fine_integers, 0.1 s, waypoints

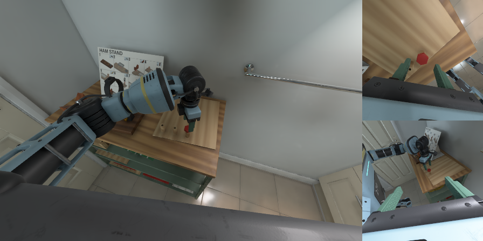R 328 -319 370, 36 82 -45, 90 -43 -6, 110. L 513 13 113, 0 0 -100, -93 -38 0, 60. Base. Camera 180 8 529, 64 7 -77, 11 -99 0
32846,-31902,36999,-19291,-11666,-11408,11000,51343,1286,11330,-26083,17498,-44,6017,0,0,0

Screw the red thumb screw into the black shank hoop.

32870,-31912,36926,-19316,-11660,-11398,11000,51342,1272,10331,-26093,17483,-59,6017,0,-3,-6
